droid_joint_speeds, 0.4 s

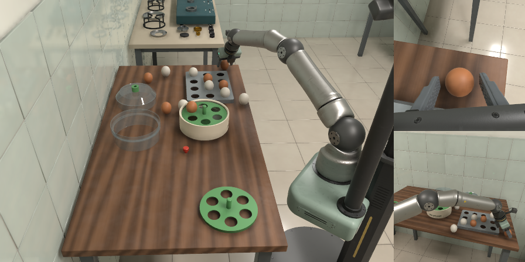R joints 28 60 9 47 -19 43 20, 776 -357 37, 43 -31 -85, -58 -81 0, 62. Torso joints 404. Base. Camera -155 1086 872, 49 -64 -60, -79 -61 0

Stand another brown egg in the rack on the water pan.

[0.00, 0.00, 0.00, 0.00, 0.00, 0.00, 0.00, 0.62, 0.000, 0.000, 0.000, 0.000]
